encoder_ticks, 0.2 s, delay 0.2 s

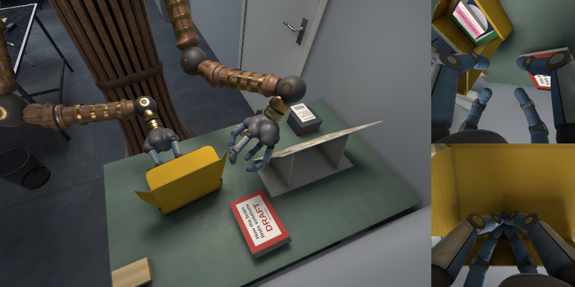R joints 44 39 -121 104 -38 -77 48, 667 -6 206, 94 0 -34, 24 71 67, 2, tips 0 -10 180, 11 1 180, 0 11 181, -12 0 180. L joints -6 26 29 83 25 -112 -90, 714 227 208, 8 -59 -81, -16 79 -59, 69, tips 0 44 179, 45 0 179, 0 -44 178, -45 0 179. Torso joints 554. Base. Camera 1028 -24 849, -53 25 -81, 46 89 -2
2545,2493,676,3228,1612,1170,2599,2,0,-10,180,11,1,180,0,11,181,-12,0,180,1977,2344,2376,2994,2334,774,1023,69,0,44,179,45,0,179,0,-44,178,-45,0,179,554,0,0,2048

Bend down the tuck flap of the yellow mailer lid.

2560,2496,670,3280,1647,1140,2561,13,0,-23,181,22,0,180,0,22,180,-22,0,180,1977,2343,2376,2995,2335,774,1023,69,0,44,179,45,0,179,0,-45,178,-44,0,179,554,0,0,2048
